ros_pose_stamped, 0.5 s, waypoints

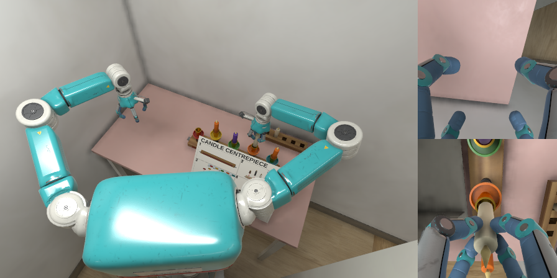R 392 -369 258, -1 0 -100, 26 -97 0, 16, tips 0 -16 123, 13 0 123, 0 14 123, -16 0 122. L 504 170 334, 1 0 -100, -92 -39 -1, 78, tips 0 45 123, 45 0 123, 0 -45 123, -45 0 123. Base. Camera -198 -112 1177, 54 -4 -84, -7 -100 0
right_pose: {position: {x: 0.3916, y: -0.3689, z: 0.2576}, orientation: {x: -0.992, y: -0.129, z: 0.004, w: 0.000}}
right_gripper: {position: 0.0161}
right_thumb: {thumb_x: 0.0000, thumb_y: -0.0157, thumb_z: 0.1228}
right_index: {index_x: 0.0132, index_y: 0.0000, index_z: 0.1229}
right_middle: {middle_x: 0.0000, middle_y: 0.0138, middle_z: 0.1233}
right_ring: {ring_x: -0.0165, ring_y: 0.0000, ring_z: 0.1222}
left_pose: {position: {x: 0.5036, y: 0.1696, z: 0.3343}, orientation: {x: -0.833, y: 0.553, z: -0.005, w: 0.001}}
left_gripper: {position: 0.0776}
left_thumb: {thumb_x: 0.0000, thumb_y: 0.0455, thumb_z: 0.1229}
left_index: {index_x: 0.0450, index_y: 0.0000, index_z: 0.1228}
left_middle: {middle_x: 0.0000, middle_y: -0.0455, middle_z: 0.1230}
left_ring: {ring_x: -0.0451, ring_y: 0.0000, ring_z: 0.1229}
base: {forward: 0.0000, left: 0.0000, turn_left: 0.000}

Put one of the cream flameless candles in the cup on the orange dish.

right_pose: {position: {x: 0.3912, y: -0.3690, z: 0.2368}, orientation: {x: -0.992, y: -0.129, z: 0.003, w: 0.000}}
right_gripper: {position: 0.0010}
right_thumb: {thumb_x: 0.0000, thumb_y: -0.0025, thumb_z: 0.1157}
right_index: {index_x: -0.0048, index_y: -0.0010, index_z: 0.1120}
right_middle: {middle_x: 0.0000, middle_y: -0.0052, middle_z: 0.1123}
right_ring: {ring_x: -0.0004, ring_y: 0.0000, ring_z: 0.1132}
left_gripper: {position: 0.0779}
left_thumb: {thumb_x: 0.0000, thumb_y: 0.0456, thumb_z: 0.1229}
left_index: {index_x: 0.0453, index_y: 0.0000, index_z: 0.1229}
left_middle: {middle_x: 0.0000, middle_y: -0.0460, middle_z: 0.1230}
left_ring: {ring_x: -0.0454, ring_y: 0.0000, ring_z: 0.1230}
base: {forward: -0.0001, left: 0.0000, turn_left: 0.001}
